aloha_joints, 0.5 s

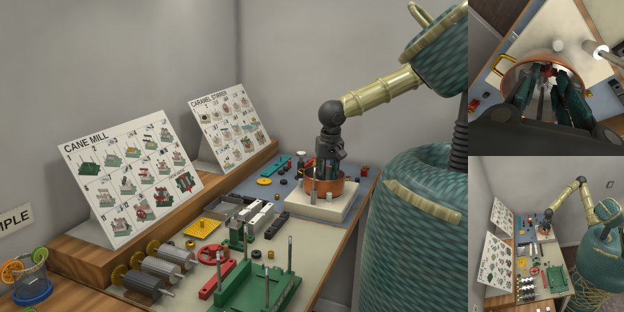R joints 145 45 43 131 -72 -69 100, 565 -204 105, 12 -9 -99, 53 85 -1, 31. Torso joints 511. Base. Camera -284 712 632, 79 -51 -34, -55 -83 -3
[2.529, 0.791, 0.757, 2.282, -1.254, -1.201, 1.742, 0.27, 0.511, 0.000, 0.000, 0.000]

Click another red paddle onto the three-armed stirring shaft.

[2.494, 0.786, 0.740, 2.292, -1.300, -1.169, 1.767, 0.19, 0.510, 0.000, 0.000, 0.000]
